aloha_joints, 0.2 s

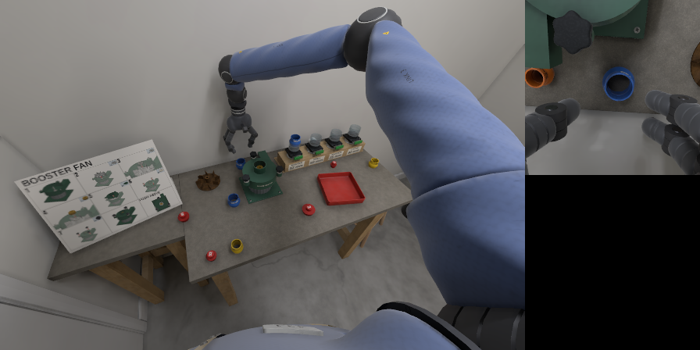R joints 102 15 -115 77 -70 15 51, 903 -34 938, 2 1 -100, -20 98 0, 63, tips 0 -44 177, 15 42 178, -15 42 178. Torso joints 719. Base. Camera 138 -16 1535, 68 -11 -73, -16 -99 0
[1.778, 0.256, -2.014, 1.340, -1.215, 0.260, 0.892, 0.42, 0.000, -0.044, 0.177, 0.015, 0.042, 0.178, -0.015, 0.042, 0.178, 0.719, 0.000, 0.000, 0.000]

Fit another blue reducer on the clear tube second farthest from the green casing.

[1.736, 0.246, -2.017, 1.327, -1.188, 0.223, 0.896, 0.42, 0.000, -0.044, 0.177, 0.015, 0.042, 0.178, -0.015, 0.042, 0.178, 0.720, 0.000, 0.000, 0.000]
